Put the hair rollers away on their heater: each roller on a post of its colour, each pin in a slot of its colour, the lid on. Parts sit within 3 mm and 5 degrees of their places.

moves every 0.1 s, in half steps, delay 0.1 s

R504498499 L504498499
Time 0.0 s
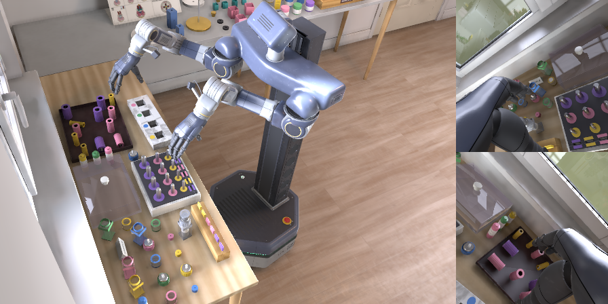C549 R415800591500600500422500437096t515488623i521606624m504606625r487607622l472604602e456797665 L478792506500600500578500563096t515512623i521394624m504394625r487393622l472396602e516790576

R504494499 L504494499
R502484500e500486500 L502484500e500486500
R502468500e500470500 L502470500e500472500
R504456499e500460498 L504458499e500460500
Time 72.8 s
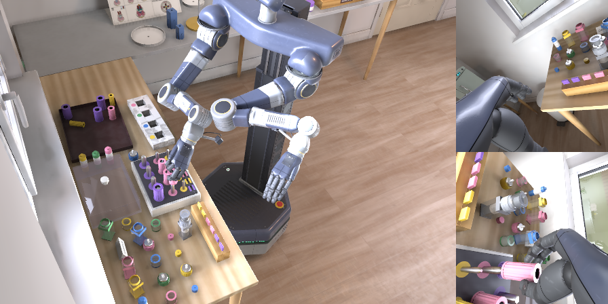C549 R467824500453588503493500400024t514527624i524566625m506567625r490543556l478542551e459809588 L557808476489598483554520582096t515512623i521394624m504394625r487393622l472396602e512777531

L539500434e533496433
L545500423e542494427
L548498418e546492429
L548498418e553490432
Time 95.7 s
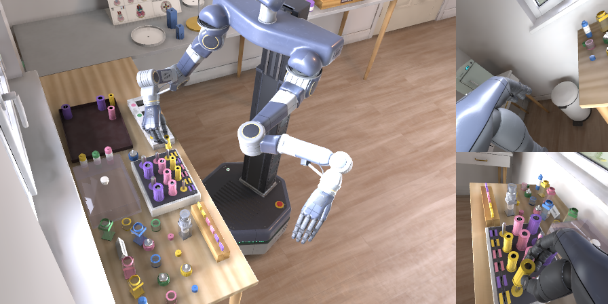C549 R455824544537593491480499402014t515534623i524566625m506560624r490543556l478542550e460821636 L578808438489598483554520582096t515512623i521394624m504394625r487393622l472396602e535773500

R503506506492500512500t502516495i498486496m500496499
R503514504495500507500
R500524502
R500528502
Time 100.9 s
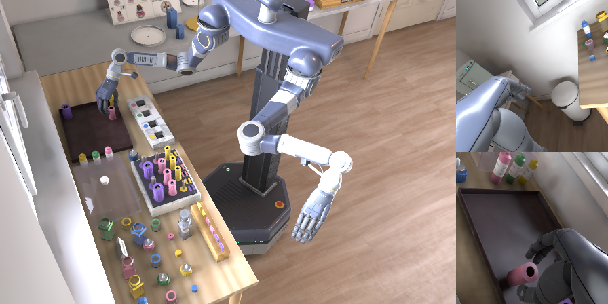C549 R386853612501600500448500414041t515519624i524575626m506575625r490541566l479539559e469818657 L578808438489598483554520582096t515512623i521394624m504394625r487393622l472396602e535773500

hold
R502498502t500505500i500495500m500496500
Rt500512500i500487500m500488500
Rt500509500i500491500m500491500
Rt500506499i499497499m500497499r500500499
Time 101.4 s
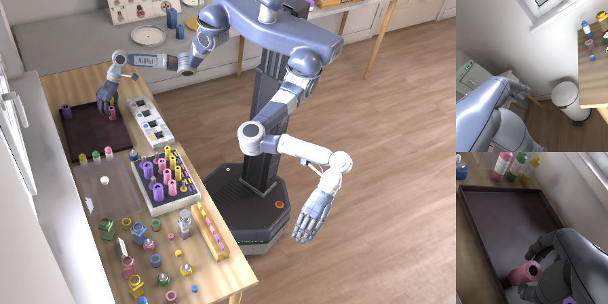C549 R387854613501600500448500414032t515524625i524570626m506570625r490541566l479539559e469819656 L578808438489598483554520582096t515512623i521394624m504394625r487393622l472396602e535773500

Rt501513497i499496498m500496498r500500497l500500498
Rt502520494i499492497m499492496
R502494500i499490497r500500497l501500497
R502470498t502518494i499489497m500489496r500500497
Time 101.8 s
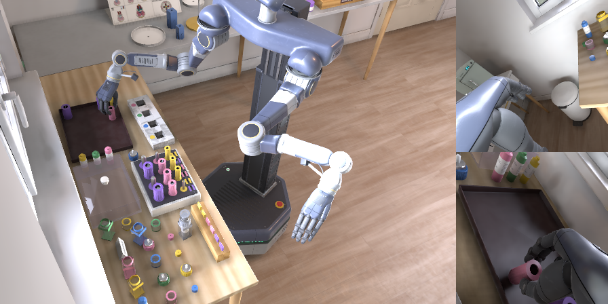C549 R387854613501600500448500414024t515529624i524567625m506568625r490541564l479540558e469819656 L578808438489598483554520582096t515512623i521394624m504394625r487393622l472396602e535773500

R507444493m500490497r500500497l501500498
R527436471500498500500r500500497l500500498
R549442444500496500500r500500497l500500498e502500500
R562456428500494500500
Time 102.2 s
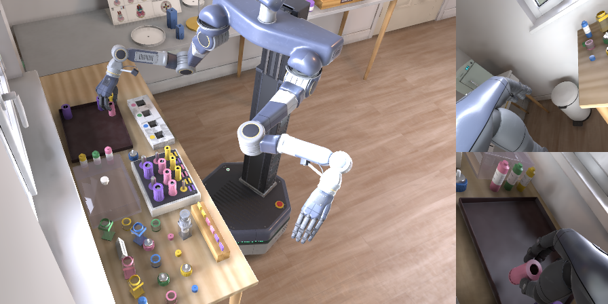C549 R389845610500600500449500414023t515529624i525566625m506567625r490541561l479540555e468818657 L578808438489598483554520582096t515512623i521394624m504394625r487393622l472396602e535773500

R567468423500494500500r500501497l500501498
R569474420500492500500
R569474418500492500500
R569474418500494500500r499501499l500501499e494506481
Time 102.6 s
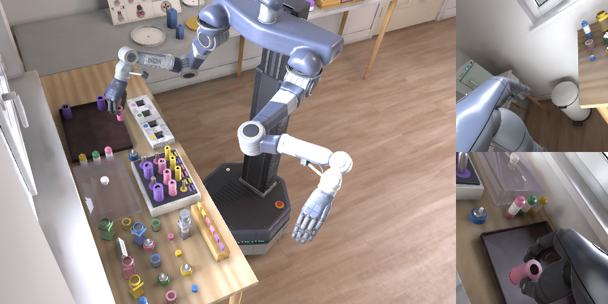C549 R403837593500600500453500412023t515529624i525566625m506567625r490541558l479540553e470820653 L578808438489598483554520582096t515512623i521394624m504394625r487393622l472396602e535773500

R569474420500494498500e487502482
R567474421498492498500e480500479
R567474421498492500500r500501499l500501499e475498474
R569476420500494500500e468494469
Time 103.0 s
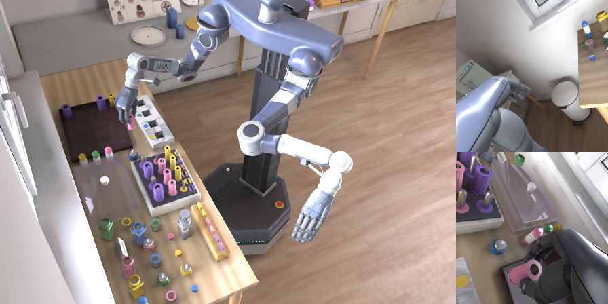C549 R417831575500600500458500409023t515529624i525566625m506567625r490542557l478541552e468821649 L578808438489598483554520582096t515512623i521394624m504394625r487393622l472396602e535773500

R569476420500494500500e461490464
R567474421500492500500e454486460
R567474421498492500500e451482452
R567474421498494498500
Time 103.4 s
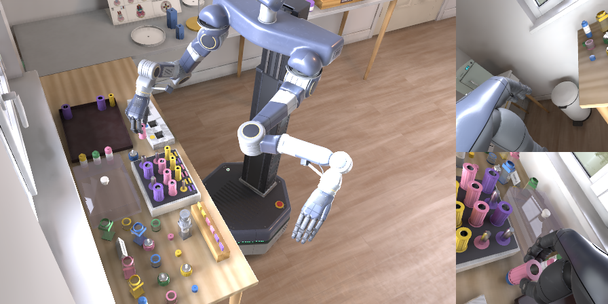C549 R432826557500600501463501407023t515529624i525566625m506567625r490543556l478542551e460819641 L578808438489598483554520582096t515512623i521394624m504394625r487393622l472396602e535773500

R564478425500494498500
R549496442500496500500
R532512464498498500500
R516512485498498500500
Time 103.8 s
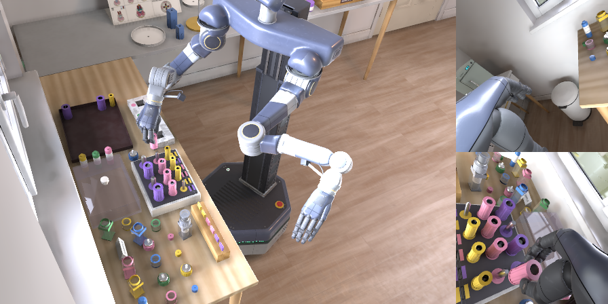C549 R445823541501600501467501406023t515529624i525566625m506567625r490543556l478542551e451815629 L578808438489598483554520582096t515512623i521394624m504394625r487393622l472396602e535773500

hold
R501500504
hold
hold
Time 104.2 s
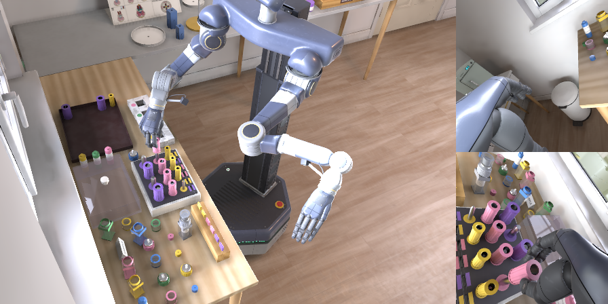C549 R447824539500600500467500405023t515529624i525566625m506567625r490543556l478542551e452816628 L578808438489598483554520582096t515512623i521394624m504394625r487393622l472396602e535773500

hold
hold
R499500504
hold
R500498502
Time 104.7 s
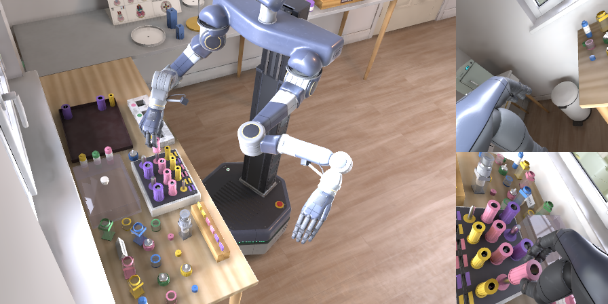C549 R447824539500600500467500405023t515529624i525566625m506567625r490543556l478542551e452816628 L578808438489598483554520582096t515512623i521394624m504394625r487393622l472396602e535773500

hold
hold
R500514502500500502500
R501528504501500504500
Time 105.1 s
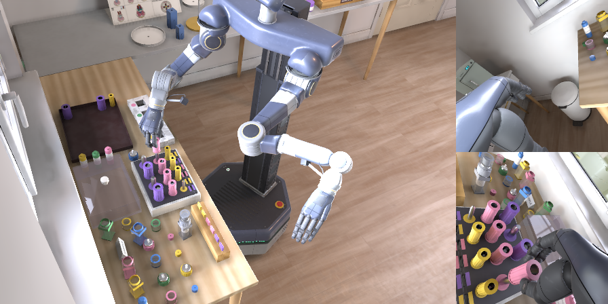C549 R447825539500600500467500405023t515529624i525566625m506567625r490543556l478542551e452816628 L578808438489598483554520582096t515512623i521394624m504394625r487393622l472396602e535773500

R503532504
R502532502
R500540502t501519495i498490498e523512514
R500548502e527514515
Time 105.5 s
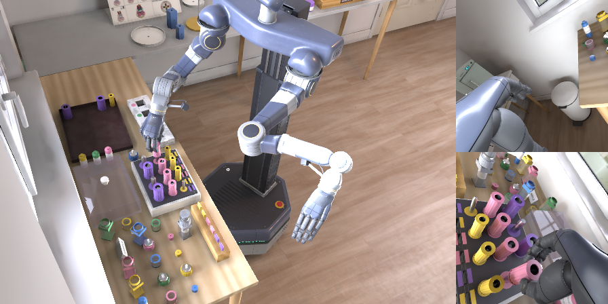C549 R447832539499600501467500405023t515529624i525566625m506567625r490543556l478542551e457819631 L578808438489598483554520582096t515512623i521394624m504394625r487393622l472396602e535773500

R500546502e529514513
R502536502
R500518502
hold
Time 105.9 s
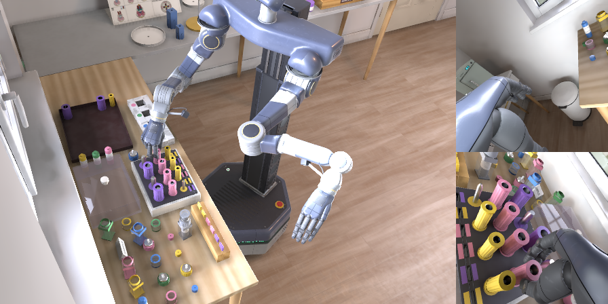C549 R447841539499600501467500405023t515528624i524565626m506566625r490543556l478542551e463822634 L578808438489598483554520582096t515512623i521394624m504394625r487393622l472396602e535773500

R500502502
hold
Rt501515496i498493498m500493498
Rt500505499i499498499m500498499
Rt500499500i500501500m500501500
Rt500498500i501502500m500502500
Rt500497500i500503500m500503500
Rt500496500i500504500m500504500
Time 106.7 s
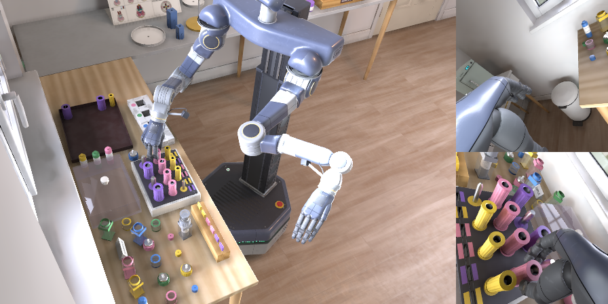C549 R447841539499600501467500405027t514526625i524567626m506568625r490543556l478542551e464823634 L578808438489598483554520582096t515512623i521394624m504394625r487393622l472396602e535773500

Rt500495500i500504500m500504500r500500503l501498502
Rt501497500i500503500m500502500r500499504l500499503
Rr500498507l500499504
R500498502r500499504l500499503
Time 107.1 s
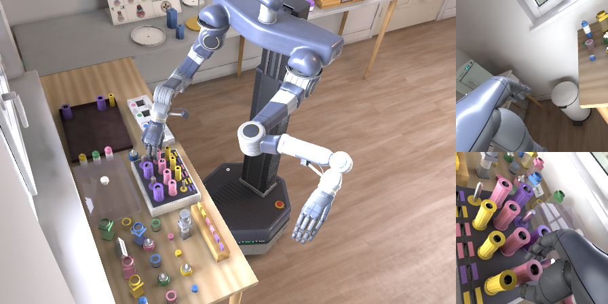C549 R447841539499600501467500405035t515522625i524571625m506572625r490542558l478541553e464823634 L578808438489598483554520582096t515512623i521394624m504394625r487393622l472396602e535773500

R500494502r500501503l501497504
R499472504r500500502l501498503
R496448509t500496500i500504500m500504500r500500502l501500504
R477442529t500494500i500506500m500506500l500500502
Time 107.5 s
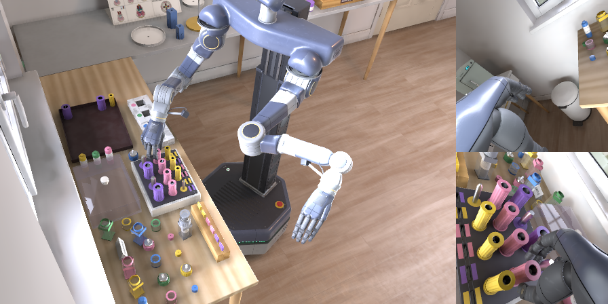C549 R447839539499600501467500405036t515521625i524572625m506572625r490542563l479538557e462822633 L578808438489598483554520582096t515512623i521394624m504394625r487393622l472396602e535773500

R457450553r500499501l500500501
R444476571500502500500r500499501
R437502578e521502551
R435514581r500500501
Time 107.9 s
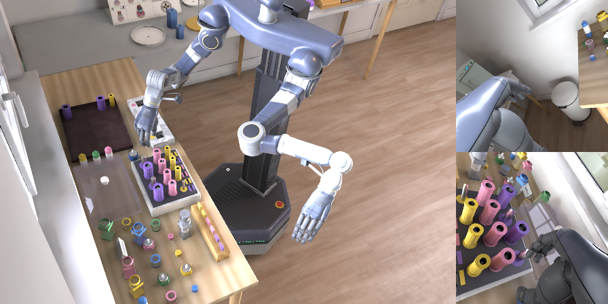C549 R438829549498600500467500406047t515516625i524578625m506578625r490541565l479539559e460820638 L578808438489598483554520582096t515512623i521394624m504394625r487393622l472396602e535773500

R433514581r500500501
R433514579
R433514579500502498500
R433514579
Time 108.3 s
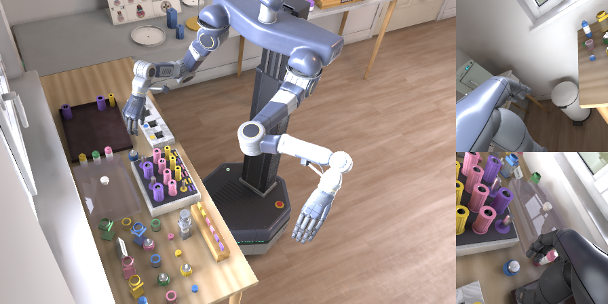C549 R424833566499600500467500406048t515516625i524578625m506578625r490540566l479539559e466821647 L578808438489598483554520582096t515512623i521394624m504394625r487393622l472396602e535773500

R435514579e499486531
R435514581e494482532
R433512581
R435512579500502500500
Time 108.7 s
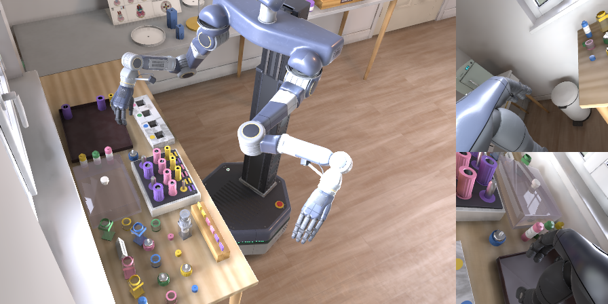C549 R409836584500600500466500406048t515515625i524578625m506578625r490540566l479539559e468819654 L578808438489598483554520582096t515512623i521394624m504394625r487393622l472396602e535773500

R435514579
R435514579
R435512581e474472523
R435512581502502500500e472468523
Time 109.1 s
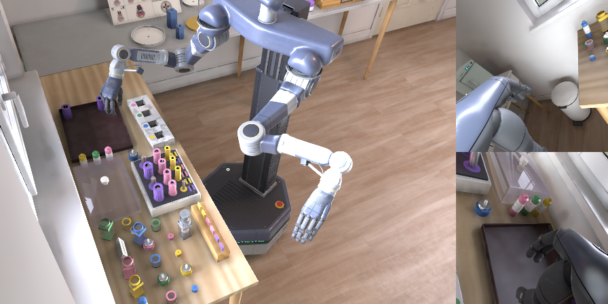C549 R394839601500600500465500406048t515515625i524578625m506578625r490540566l479539559e465815659 L578808438489598483554520582096t515512623i521394624m504394625r487393622l472396602e535773500

R435512579e469466518
R437514577
R439512576
R448510562
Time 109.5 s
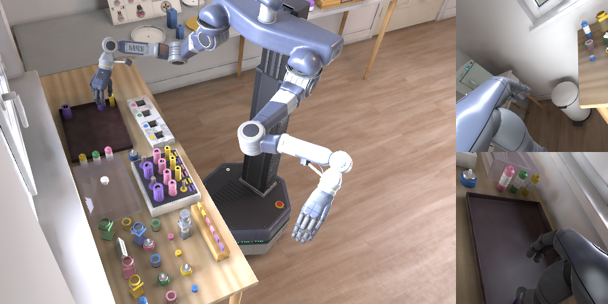C549 R380842618501600500464501407048t515515625i524578625m506578625r490540566l479539559e458808663 L578808438489598483554520582096t515512623i521394624m504394625r487393622l472396602e535773500

R463506545
R482502524
R497500509500502500500
hold
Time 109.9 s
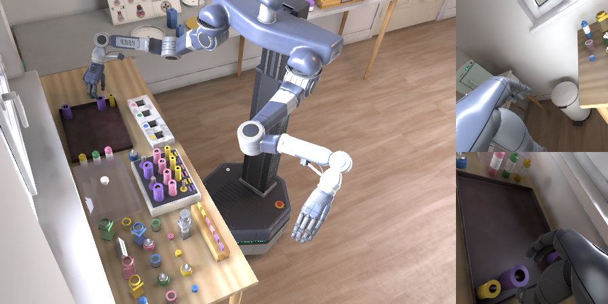C549 R371844628501600500464500407048t515515625i524578625m506578625r490540566l479539559e452802663 L577808438489598483554520582096t515512623i521394624m504394625r487393622l472396602e535773500

hold
R502498500
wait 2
R504498499
hold
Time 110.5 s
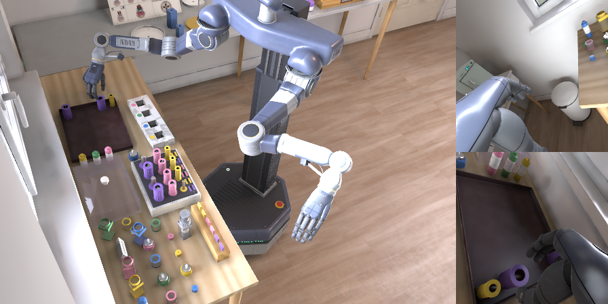C549 R371844629501600500464501407048t515515625i524578625m506578625r490540566l479539559e452802663 L578808438489598483554520582096t515512623i521394624m504394625r487393622l472396602e535773500

hold
hold
R502520500
R502542500
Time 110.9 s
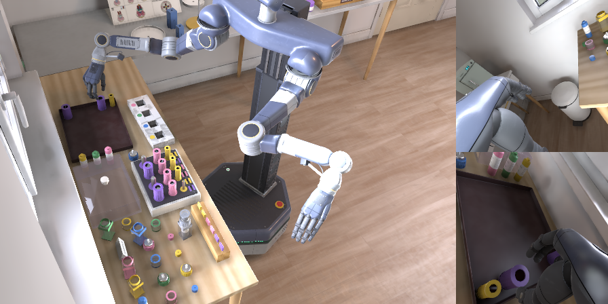C549 R371844628501600500464501407048t515515625i524578625m506578625r490540566l479539559e452803663 L578808438489598483554520582096t515512623i521394624m504394625r487393622l472396602e535773500

R504548499
R502540502
R502524502
hold
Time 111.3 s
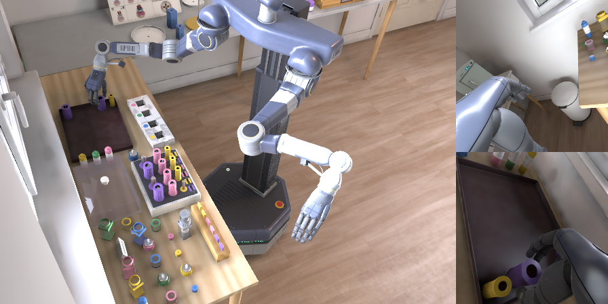C549 R371854628501600500464501407048t515515625i524578625m506578625r490540566l479539559e453805661 L578808438489598483554520582096t515512623i521394624m504394625r487393622l472396602e535773500

hold
Rt500505500i500495500m500496500
Rt500512500i500488500m500488500
Rt500508500i500492500m500491500
Rt500506499i499497499m500497499r500500499
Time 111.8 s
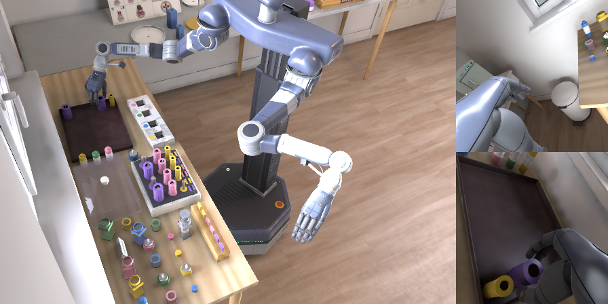C549 R371855628501600500464501407039t515520625i524573626m506574625r490540566l479539559e453806660 L578808438489598483554520582096t515512623i521394624m504394625r487393622l472396602e535773500

Rt501512497i499496498m500497498r500500497l500501498
Rt502520495i499492498m500493497l501500497
R502494500i499491498r500500497l501501497e497494507
R502470498t501518495i499489498m500490497r500500497l501501498
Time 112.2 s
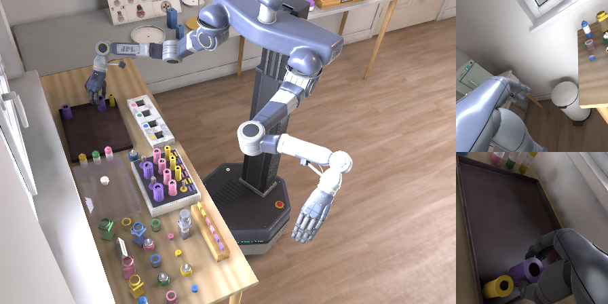C549 R371855628501600500464501407031t515525624i524571625m506571625r490540564l479539557e453805660 L578808438489598483554520582096t515512623i521394624m504394625r487393622l472396602e535773500

R507444493r500500497l501501498
R523436469r500500497l500500498
R541444444t501518495r500500497l500500498
R552460426500502500500
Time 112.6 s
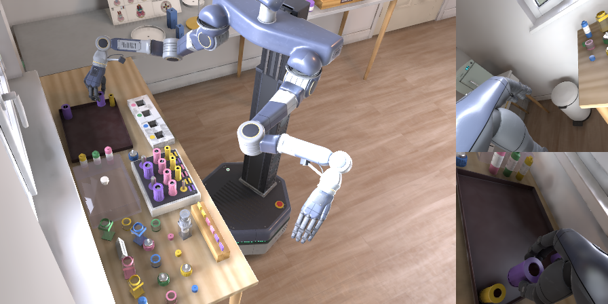C549 R373845625501600500464501407030t515525624i524570625m506570625r490540560l479540555e454805663 L577808438489598483554520582096t515512623i521394624m504394625r487393622l472396602e535773500

R558472416r500501497l500501498e523524492
R560478414500502500500e520522488
R558478416498504500500e515522483
R558478416t501519495r499501499l500501499e509520480
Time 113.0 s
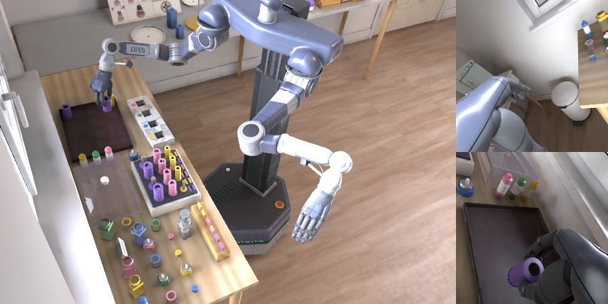C549 R385838608500600501462501407030t515525624i524570625m506570625r490541557l479541552e459810661 L578808438489598483554520582096t515512623i521394624m504394625r487393622l472396602e535773500

R558480416500502500500e502516479
R558478414500502498500e498512476
R558478414r500502499e493510473
R558480416500502500500e489506472
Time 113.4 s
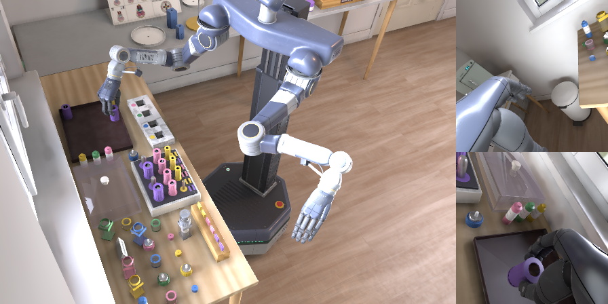C549 R397834589500600500460500408030t515525624i524570625m506570625r490542556l478542551e461814656 L578808438489598483554520582096t515512623i521394624m504394625r487393622l472396602e535773500

R558480416e484504470
R558478416498502500500e478500467
R558478416498504500500
R556478417
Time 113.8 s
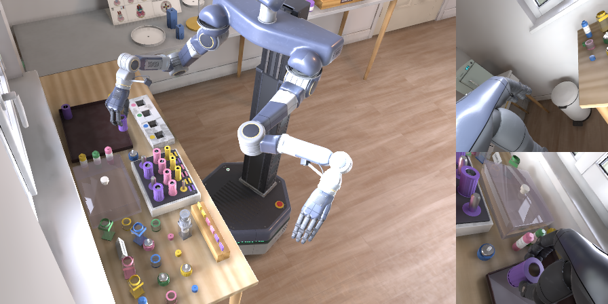C549 R410830570500600500459501409030t515525624i524570625m506570625r490543556l478542551e457815650 L578808438489598483554520582096t515512623i521394624m504394625r487393622l472396602e535773500

R558478414500502500500
R558478416
R558478416500502500500e461480442
R556478417498504500500e462476438
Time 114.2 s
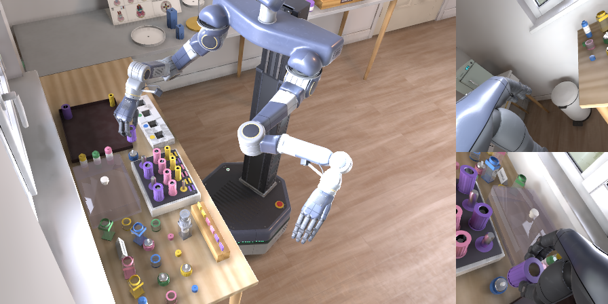C549 R422825551500600501457501410030t515525624i524570625m506570625r490543556l478542551e450813639 L578808438489598483554520582096t515512623i521394624m504394625r487393622l472396602e535773500

R553484421
R540500442
R526514465
R514514487
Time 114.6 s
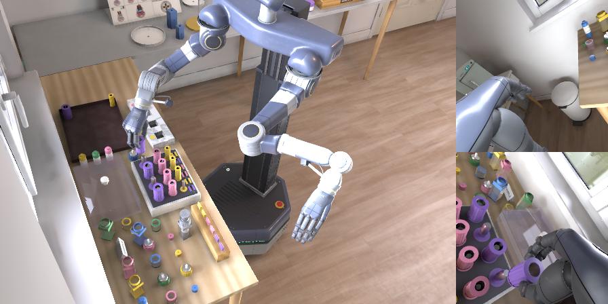C549 R433822535500600500456500410030t515525624i524570625m506570625r490543556l478542551e444809627 L578808438489598483554520582096t515512623i521394624m504394625r487393622l472396602e535773500

hold
hold
hold
R500500500500502500500
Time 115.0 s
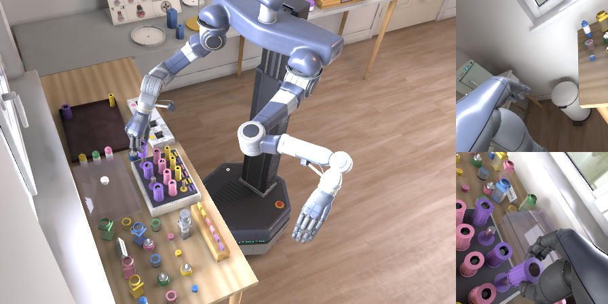C549 R434824533500600500456500410030t515525624i524570625m506570625r490543556l478542551e445810625 L578808438489598483554520582096t515512623i521394624m504394625r487393622l472396602e535773500

hold
R500506502
R501518504500500498500
R501528504
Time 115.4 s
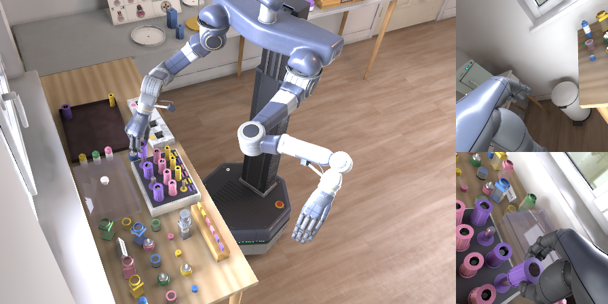C549 R434825532500600500455500411030t515525624i524570625m506570625r490543556l478542551e445810625 L578808438489598483554520582096t515512623i521394624m504394625r487393622l472396602e535773500

R501532504
R502536502
R502546502e519516513
R500548502
